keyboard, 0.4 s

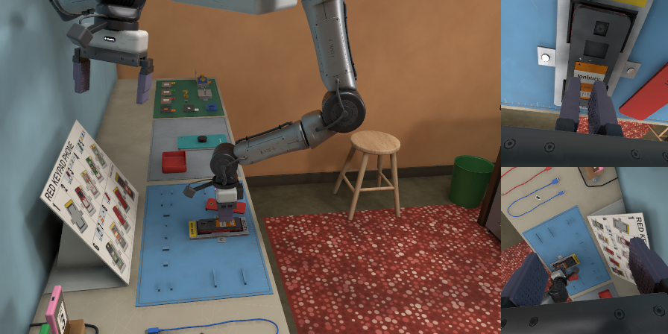R -230 256 741, -14 98 -13, -99 -13 9, 94. L -55 721 1050, 0 100 0, -14 0 99, 13. Base. Camera 771, 1 48 88, 100 -2 0

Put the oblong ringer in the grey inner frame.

B 59 61 0.1
